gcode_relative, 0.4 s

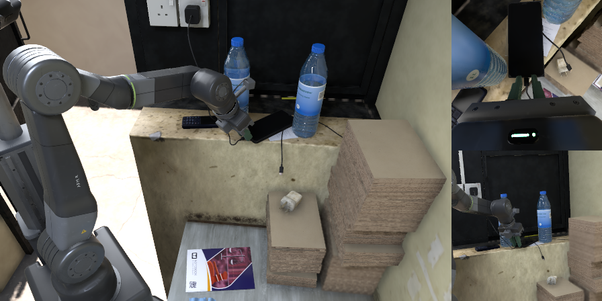R 80 534 397, 0 50 -87, 100 1 0, 20. Camera 680 -18 1013, -60 48 -64, 63 78 -1

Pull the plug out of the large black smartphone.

G91 G1 X0.4 Y0.6 Z-0.1 A-0.2 B0.1 C0.2 S0.0
